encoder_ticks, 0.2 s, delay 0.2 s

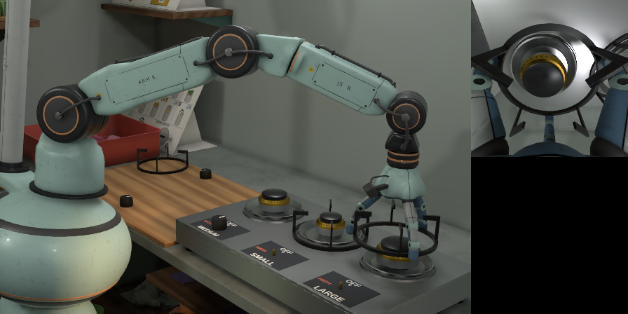R joints 53 57 51 6 68 -116, 391 -536 132, -2 0 -100, 49 87 0, 142, tips 0 -88 142, 77 43 142, -74 43 143. Torso joints 276. Base. Camera -638 -1339 673, 59 75 -29, 79 -61 1
2646,2700,2626,2117,2822,734,142,0,-88,142,77,43,142,-74,43,143,276,0,0,2048

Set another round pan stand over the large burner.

2649,2743,2593,2116,2807,730,142,1,-66,149,51,26,150,-52,29,150,276,0,0,2048
